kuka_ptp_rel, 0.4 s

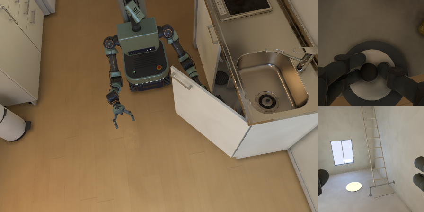R joints 43 4 91 28 -47 -108, 785 -191 479, 95 30 -1, -30 95 -1, 105, tips 0 -62 146, 12 61 146, -12 61 147. L joints 32 22 53 -19 -78 151, 563 584 32, 3 62 -79, 94 -29 -19, 15, tips 0 16 145, 12 -14 146, -12 -18 147. Torso joints 63. Camera 1495 103 2041, -45 -2 -89, 16 98 -11

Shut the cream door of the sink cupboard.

L: PTP_REL {A1 0.21, A2 -0.11, A3 -0.21, A4 -0.14, A5 0.01, A6 0.01}
L: GRIP(0.0)
L: SET_thumb({thumb_x 0.0, thumb_y -1.4, thumb_z -0.3})
